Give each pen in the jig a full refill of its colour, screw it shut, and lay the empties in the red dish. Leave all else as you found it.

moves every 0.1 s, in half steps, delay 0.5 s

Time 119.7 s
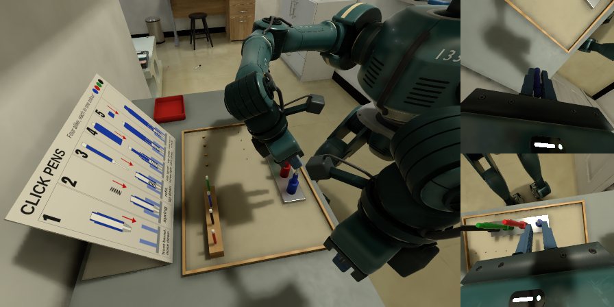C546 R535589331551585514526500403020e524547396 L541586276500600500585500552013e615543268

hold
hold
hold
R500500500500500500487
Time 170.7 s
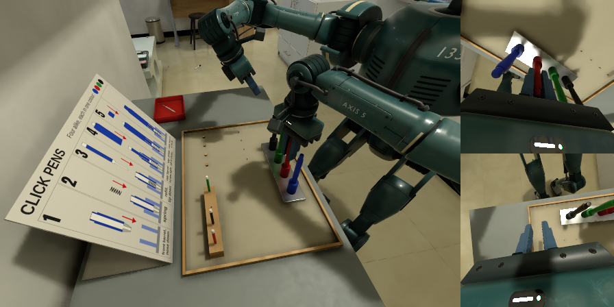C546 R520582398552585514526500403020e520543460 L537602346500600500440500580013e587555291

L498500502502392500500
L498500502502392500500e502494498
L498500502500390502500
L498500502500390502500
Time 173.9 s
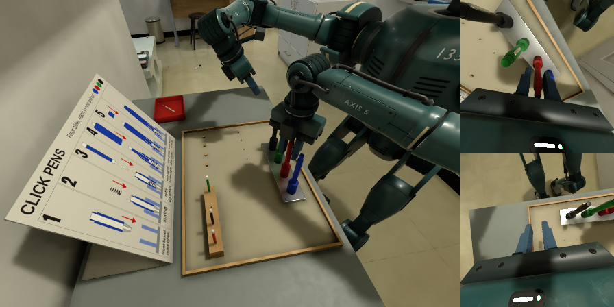C546 R520582398552585514526500403020e520543459 L537602346500600501560500420024e587551290

L500500500500610500500
L500500500498610500500
L502500500498610500500
L500500500500610500500
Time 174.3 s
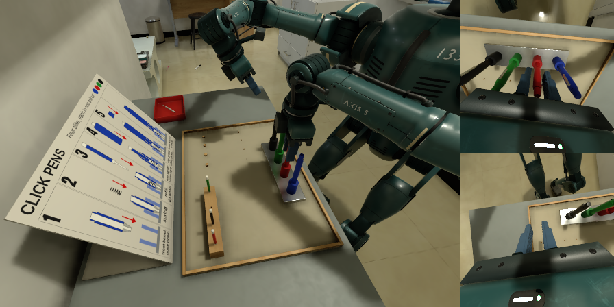C546 R520582398552585514526500403020e520543460 L537602346500600500481500402024e587553291

L500500500500612500500e500498500
L500500500498610500500
L500500500498610500500
L500502500500608498500
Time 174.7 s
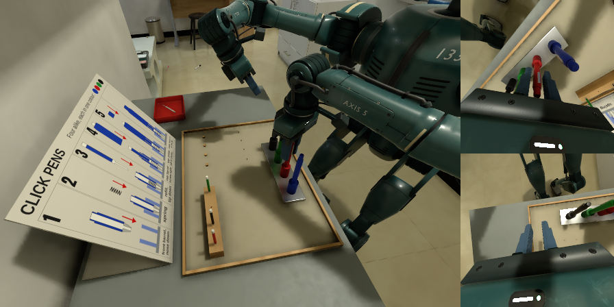C546 R520582398552585514526500403020e520543460 L537602346500600500421500439024e587553291

L500500500500610498500e500500500
L500500500500610500500
L500500500500610500500
L500500500500610500500
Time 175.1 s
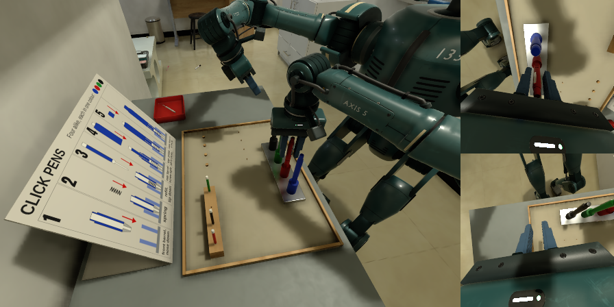C546 R520582398551585514526500403020e520543459 L537602346500600500402500518024e587553291

L500500500500610500500e500498500
L500500500500612500500
L500500500500612500500
L500500500500604500500
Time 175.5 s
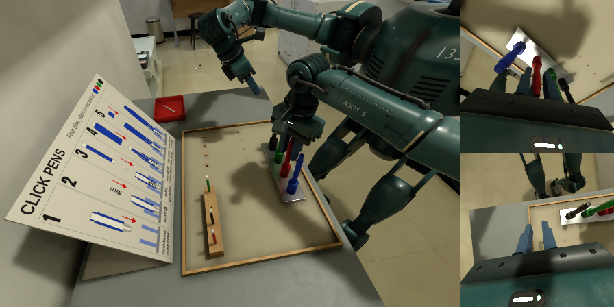C546 R520582398552585514526500403020e520543459 L537602346500600500447500585024e587554291

L500500500500564502500
L500500500500522502500
hold
hold
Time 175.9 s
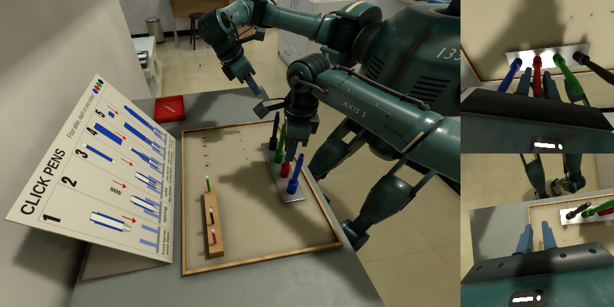C546 R520582398552585514526500403020e520543460 L537602346500600500528500596024e587555291

L500500500500494500485
L500500500500482500500
L500500500500446500500e500492500
L500500500500410500500
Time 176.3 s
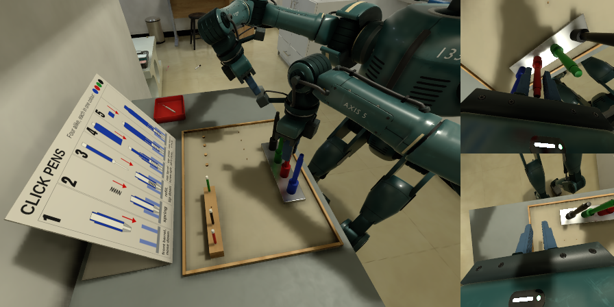C546 R520582398552585514526500403020e520543460 L537602346499600500563500578024e587555290

L500500500500394500500
L498500500500390500495e498496504
L500500500500390500504
L500500500500392500500
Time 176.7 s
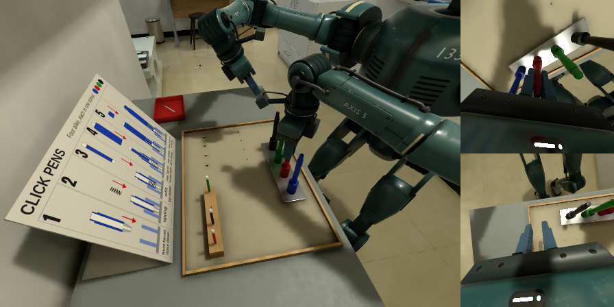C546 R520582398552585514526500403020e520543460 L537602346499600500553500585013e587556290

L500500500502392500500
L500500500502390500500e498494502
L500500500500390500500
L500500500500390500500
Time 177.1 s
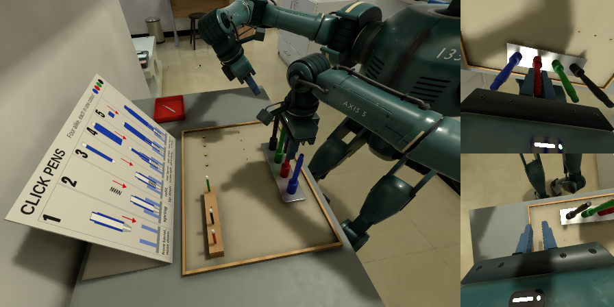C546 R520583398551585514526500403020e520543460 L537602346500600499477501597013e587554291

L500500500500390502500
L498500500500390502500e500496500
L498500500502392500500
L498500500502390500500e502494498
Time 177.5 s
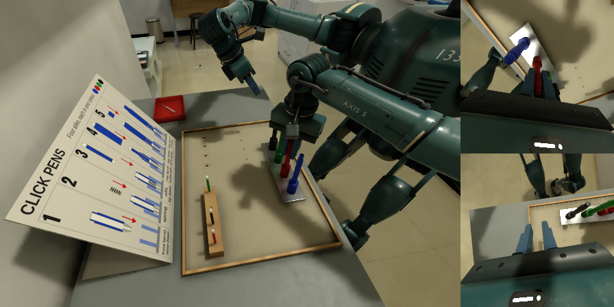C546 R520582398551585514526500403020e520543459 L537602346501600500413501549013e587554291

L498500502500390502500
L498500502500392502500
L498500500500390502500e502494498
L498500500502390502500
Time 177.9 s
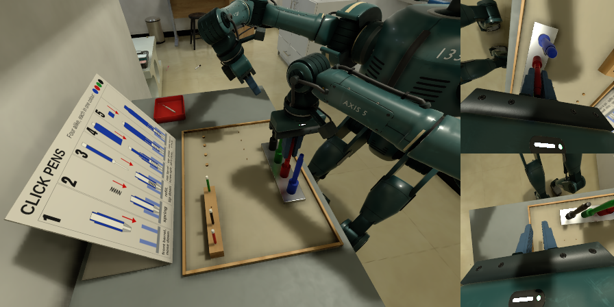C546 R520582398551585514526500403020e520543459 L537602346501600500405501469013e587553291

L498500500502390502500
L498500500500390502500
L498500500500390502500e502492498
L498500500500390502500
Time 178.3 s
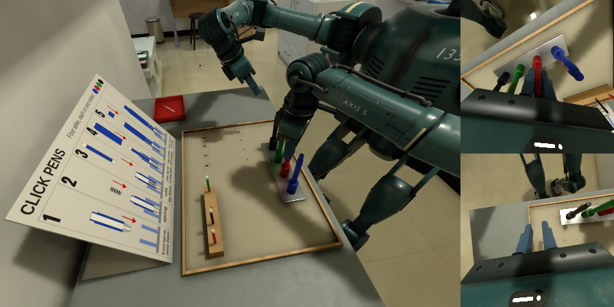C546 R520582398552585514526500403020e520543460 L537602346501600500458500409013e587553291

L498500500502390502500
L498500500502390502500e502490500
L498500500500392502500
L498500500500390502500
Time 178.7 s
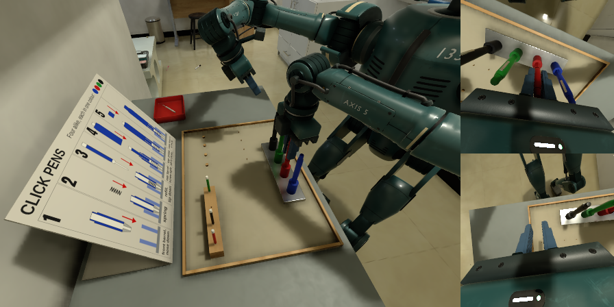C546 R520582398552585514526500403020e520543460 L537602346500600500538500408013e587552291

L498500500500390502500
L498500500502398502500
L498500500500438502500
L498500500500478502500
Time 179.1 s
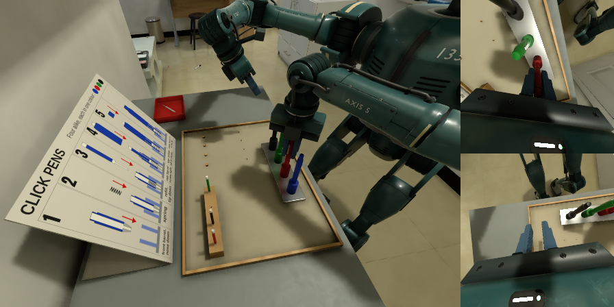C546 R520583398551585514526500403020e520543460 L537602346500600500594500466013e588550290

Le502492498
hold
hold
L498500500500546500515
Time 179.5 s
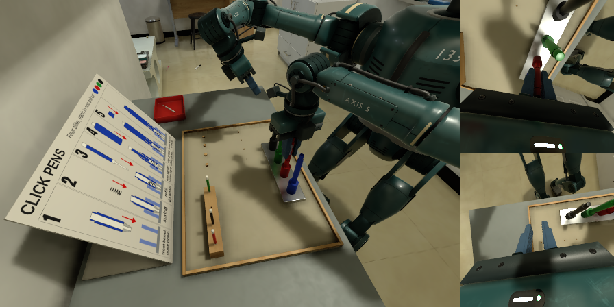C546 R520582398551585514526500403020e520543459 L537602346500600500591500542013e588549291

L498500500500590500511
L500500500500606502500
L502500500500608500500e500502500
L500500500500608500500
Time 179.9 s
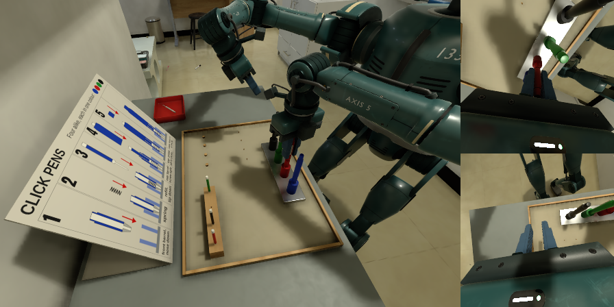C546 R520582398551585514526500403020e520543459 L537602346500600500590500544013e588548291

L500500500500608500500
L500500500500608500500
L500500500498608500500
L500500500498608500500e498500502
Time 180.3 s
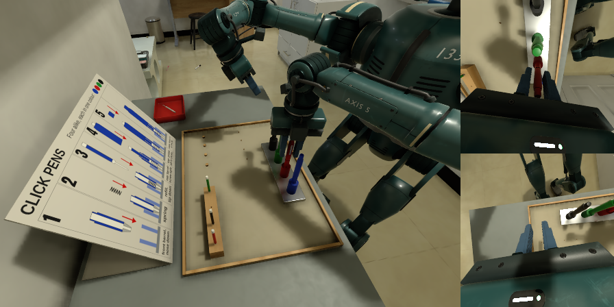C546 R520582398552585514526500403020e520543460 L537602346500600500598500482024e588550290

L500500500500608500500
L500500500500608500500
L500502500498608498500
L500500500498608500500e500498500
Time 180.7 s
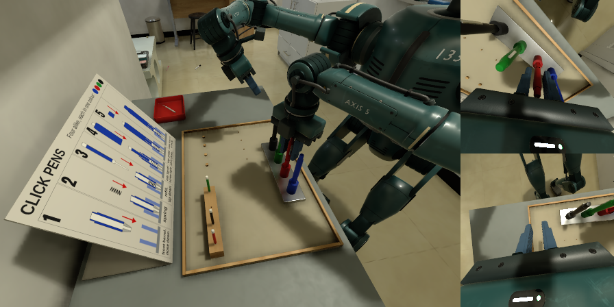C546 R520582398551585514526500403020e520543459 L537601346500600501554501416024e588551290

L500500500500600500500
L500500500500564500500
hold
hold
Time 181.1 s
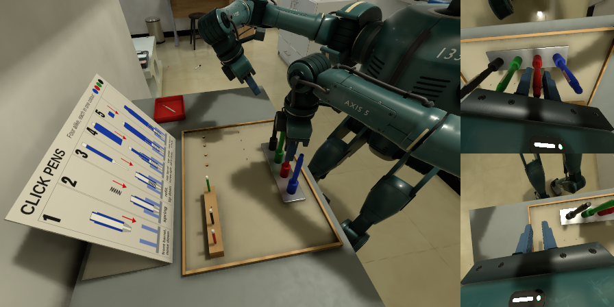C546 R520582398552585514526500403020e520543460 L537602346500600501476501403024e587552290

hold
L500500500500494500485
L500500500500482500500
L500500500500448500500
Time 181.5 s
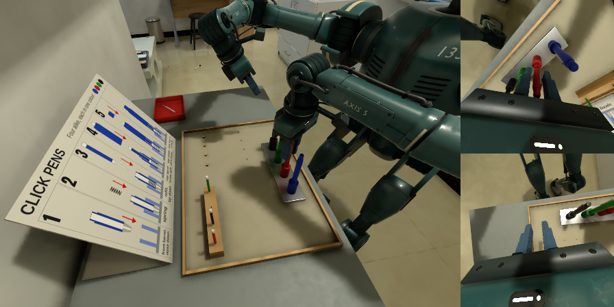C546 R520582398552585514526500403020e520543460 L537602346500600500426501433024e587553291

L500500500500414500500
L500500500500398500500e502490500
L500500500500394500494
L500498500500392500500
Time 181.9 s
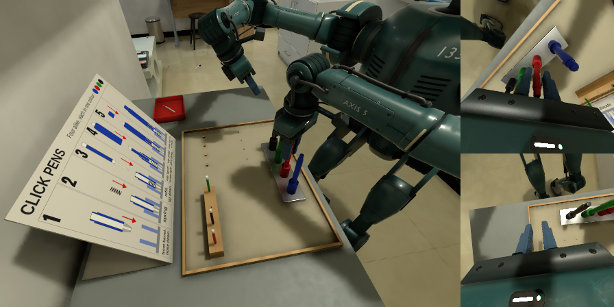C546 R520582398552585514526500403020e520543460 L537602346500600500429501430019e587553291

L500498500500394502500
L500500500502396502500
L500500500502394500500e502490498
L498500502502394500500
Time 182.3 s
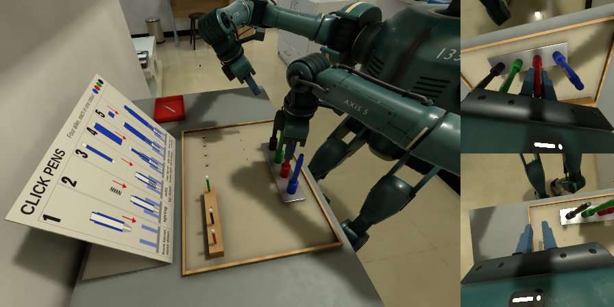C546 R520583398551585513526500403020e520544459 L537602346500600500495500400014e587552291

L498500502500394502500
L500500502500396502500
L498500502502396502500
L500500500502394500500e502488500
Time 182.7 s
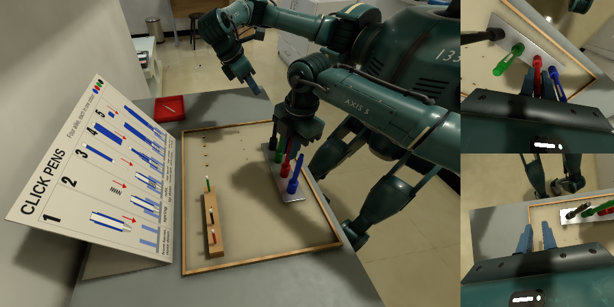C546 R520582398551585514526500403020e520543459 L537602346500600500560500420014e588552290

L500498500500400500500
L500486500500438500500
L500476500
L500478500
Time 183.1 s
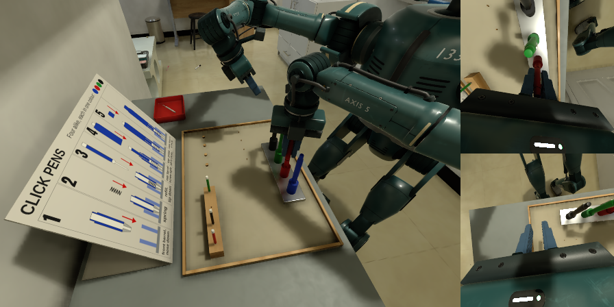C546 R520582398552585514526500403020e520543459 L537601346500600500599500488014e588550291

L500488500
L500494500
hold
hold
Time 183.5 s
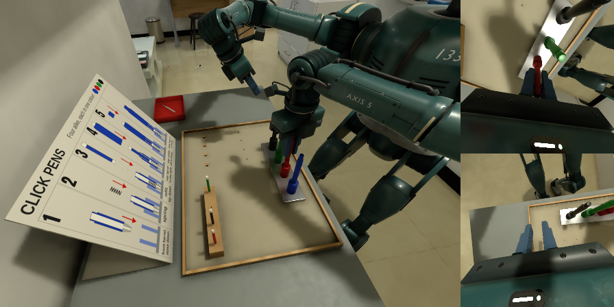C546 R519582398552585514526500403020e520543460 L537599346500600500590500544014e588548291

hold
L500472500
R502500494 L502442496
R507502468 L508428480
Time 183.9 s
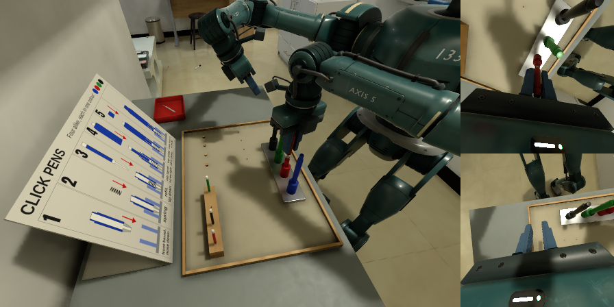C546 R519582398552585514526500403020e520543459 L537597346500600500590500544014e588546291

R511504438 L513432458
R516504414 L519456432e545458459
R518504398 L524480413e555470447
R520506392 L528494403e559494441
R520506392 L528500403
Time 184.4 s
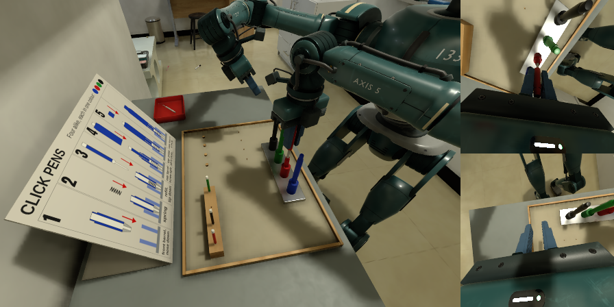C546 R520582397551585513526500403020e519543457 L537589345500600500590500543014e589541290

R520504394e502492404 L526500405
R520506396 L526500405
R522510402500500502500 L526500403
R522516414 L526498405
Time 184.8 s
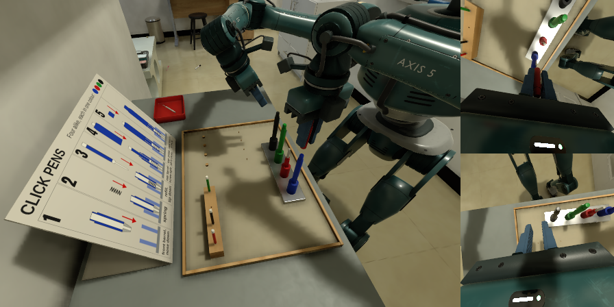C546 R523583381552585514526500403020e516542444 L541580332499600500590500543014e597536283

R519518446 L528498405
R514518482 L526498409
R508512500 L522498424e544502481
R502506502 L517500444
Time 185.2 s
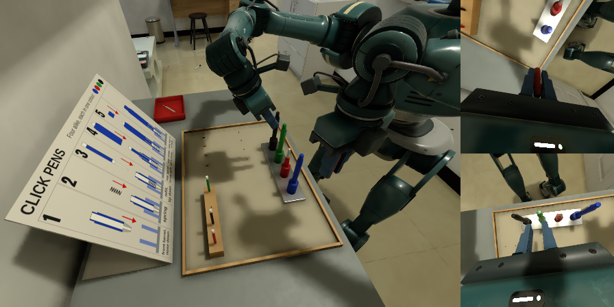C546 R528585355552584514526500403020e517541417 L548581309500600501590500543014e613539270

R500502500 L509500470
L502500490
hold
hold
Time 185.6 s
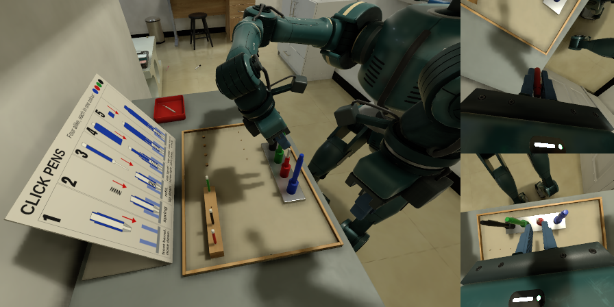C546 R532588345551585514526501403020e519543410 L553580291500600501590500543014e622541265

R512522504
R524544507
R528550507
R524540505e496510510
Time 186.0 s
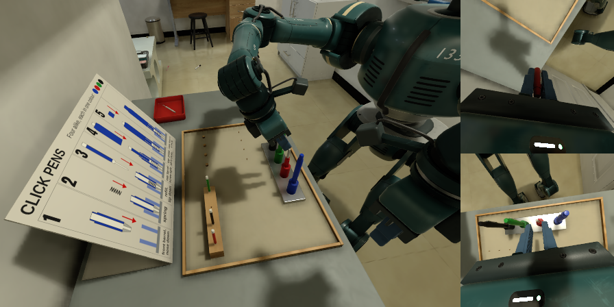C546 R532589345551585514526500403020e519543411 L555580283500600500590500543014e626541263

R514522504
R504508502
hold
hold
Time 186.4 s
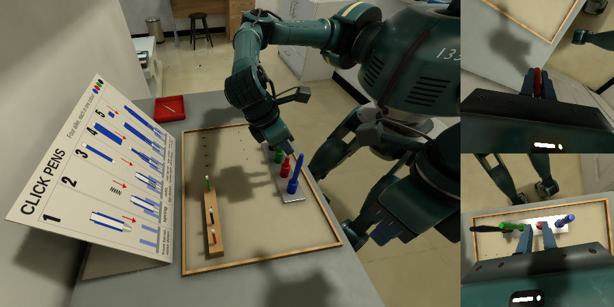C546 R535595346551585514526500403020e518546412 L555580283500600500590500543014e626541263

R500498500498500500486
hold
R500500500500500500500
hold
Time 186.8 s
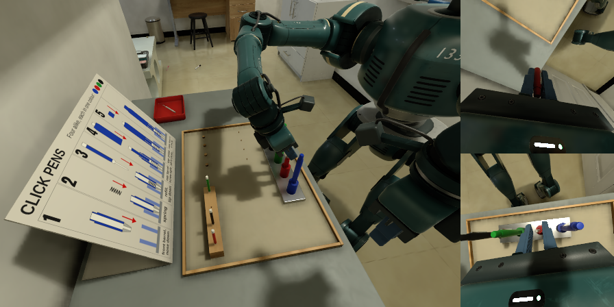C546 R538599347551585514526500403020e517547413 L555580283500600500590500543014e626541263

R500494500
R500466500
R498434500
R496410500
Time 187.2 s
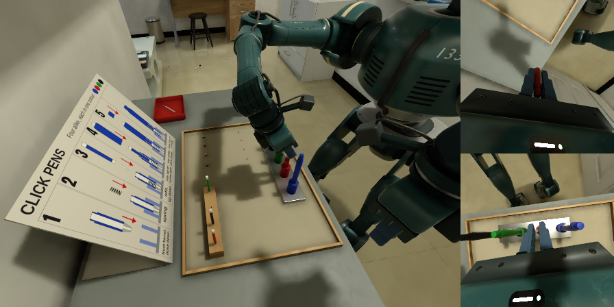C546 R538599347551585513526500403006e517547414 L555580283500600500590500543014e626541263

R490402502502502504500
R454428511504508514500e512452506
R418462524506516524500
R405496540507520530500
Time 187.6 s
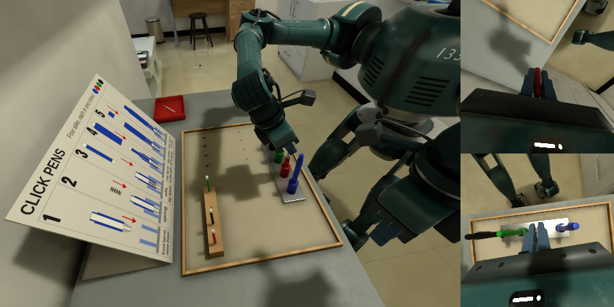C546 R538594347551585514526500403005e517546413 L555580283500600500590500543014e626541263

R409516554509518532500
R415528566509518532500
R421534572509518532500e495492562
R422536574507520534500e497492562
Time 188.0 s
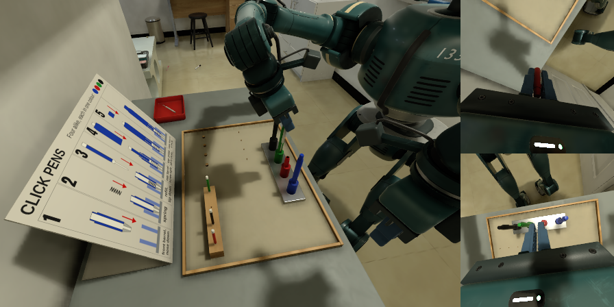C546 R531577348545588513521503402005e519536414 L555580283500600500590500543014e626541263

R422534574507520532500e499498560
R422534576509518532500
R424534576509518532500
R424534574509520532500
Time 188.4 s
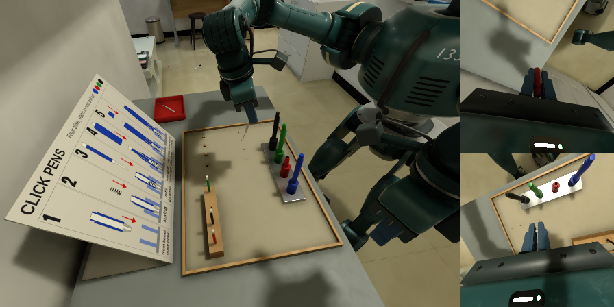C546 R509582363523596513503513401005e518533427 L555580283500600500590500543014e626541263

R424534576509520532500
R424534574509518532500
R424532574507518532500e505508538
R424532576507518532500e505508534
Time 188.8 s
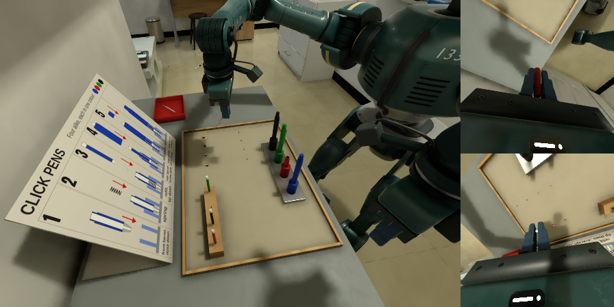C546 R494588377504599516487517402005e518533436 L555580283500600500590500543014e626541263

R424530576509518532500
R424532576509520532500
R426532576507520532500
R426530576507518534500
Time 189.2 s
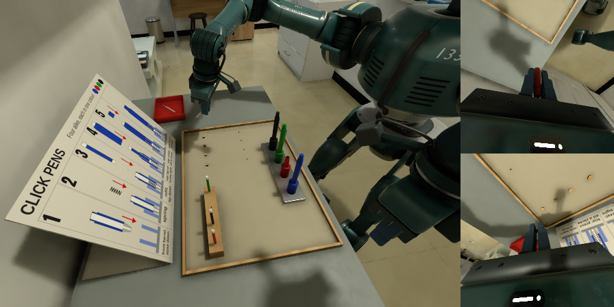C546 R475597395481595524466517407005e519536448 L555580283500600500590500543014e626541263

R426530574509518534500e496536514
R428530574509518532500
R433528567507516528500
R451518547504512522500
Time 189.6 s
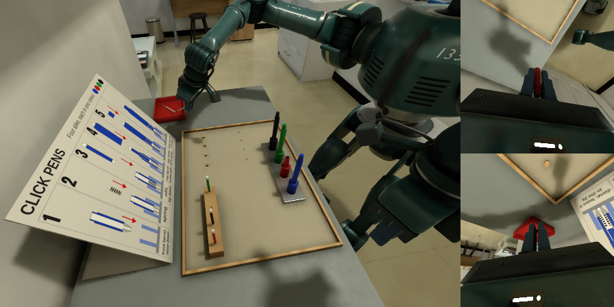C546 R458604412464587534449512415005e519540454 L555580283500600500590500543014e626541263

R473510527502508514500e496524500
R486504512e498522504
R494502506e498508500
Re498502498
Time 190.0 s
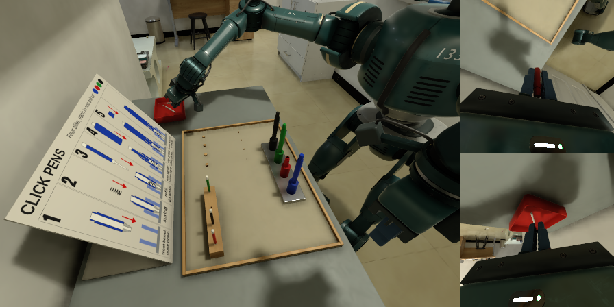C546 R444610426451576543437504422005e519545456 L555580283500600500590500543014e626541263

hold
hold
hold
R502520500
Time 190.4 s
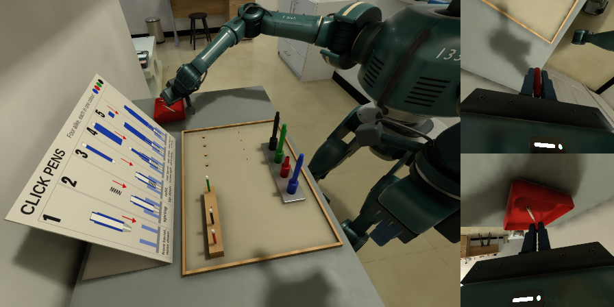C546 R439612432447571547433500425005e518550456 L555580283500600500590500543014e626541263

R502538498
R500544496502500500500
R500534496
R502520498
hold
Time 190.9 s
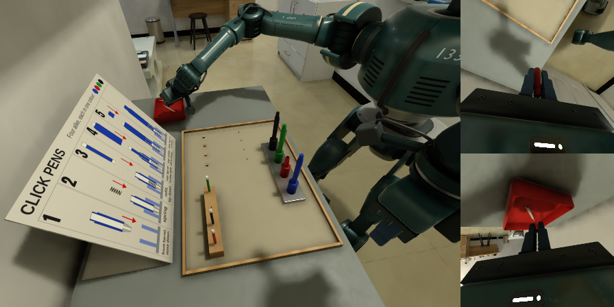C546 R439612432447571547433500425005e518550456 L555580283500600500590500543014e626541263

R500502500
hold
R500500500500500500514
R500498500500500500513
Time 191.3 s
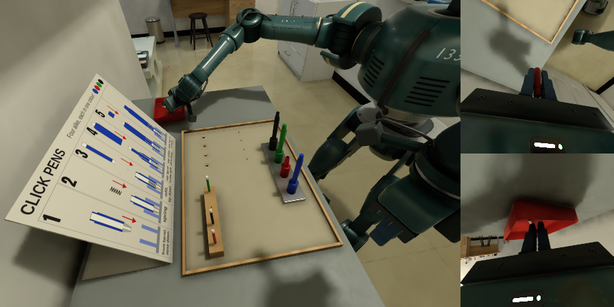C546 R439620431448571548433501426005e517554454 L555580283500600500590500543014e626541263

hold
R500500500
R500496500
R500468500
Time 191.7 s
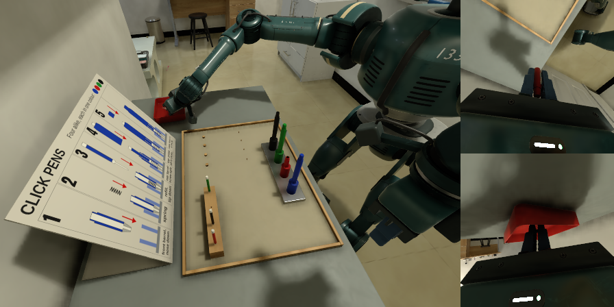C546 R439621431447571547433500426005e517554454 L555580283500600500590500543014e626541263

R502440494500498500500
R511434464500490498500
R523446434500480496500
R528462411500472494500
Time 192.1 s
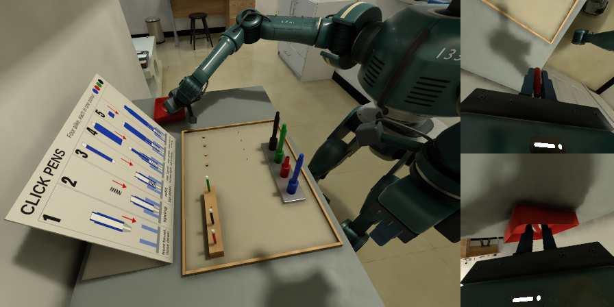C546 R439621431447571547433500425018e517554454 L555580283500600500590500543014e626541263

R532474401500470492500
R534482397500468492500e493480466
R536484395500468492500
R536484395500468492500
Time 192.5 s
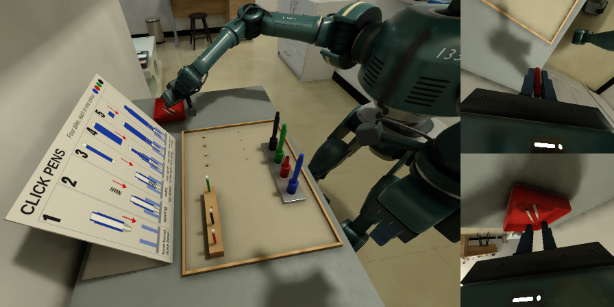C546 R440611428446571545436501423018e518550455 L555580283500600500590500543014e626541263

R536484395500468492500
R536484397500468492500
R536484395500468492500
R536486395500468492500
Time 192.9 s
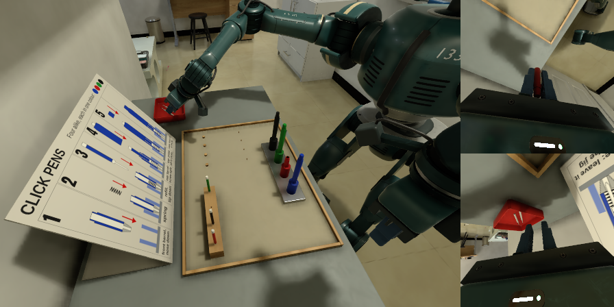C546 R447604407441574533455503411018e517545451 L555580283500600500590500543014e626541263

R536488395500468492500
R538490397500468492500
R538490397500468492500
R538490395500466494500e507492440
